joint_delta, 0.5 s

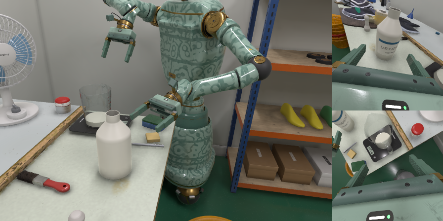R joints 121 8 -104 98 -122 76 -132, 532 71 255, 47 22 -86, 44 -90 1, 110. L joints 39 68 -53 106 -8 -51 -70, 607 424 125, 95 18 -26, 19 -98 -1, 110. Torso joints 257. Camera 985 1006 495, -56 -71 -43, -80 60 4

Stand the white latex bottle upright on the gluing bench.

done
